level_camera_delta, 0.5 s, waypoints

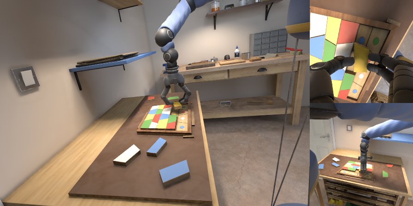R 73 319 861, 0 100 0, 100 0 7, 31, tips 0 -29 159, 15 25 160, -15 25 160. Base. Camera 388, -5 32 94, 99 16 0

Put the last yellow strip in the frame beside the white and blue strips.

R479505465500530501486t500507497i500494498m500494498 B500500500
